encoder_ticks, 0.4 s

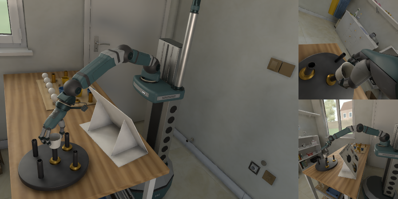R joints -27 62 51 30 0, 744 361 153, 0 0 -100, 89 45 0, 46, tips 15 14 124, 21 76 125, 4 76 125. Torso joints 614. Base. Camera 869 1206 796, -51 -74 -44, -85 50 14
1744,2754,2623,2393,2049,46,15,14,124,21,76,125,4,76,125,614,0,0,2048

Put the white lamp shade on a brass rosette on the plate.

1744,2804,2623,2343,2049,31,16,31,121,21,65,123,4,70,123,614,0,0,2048
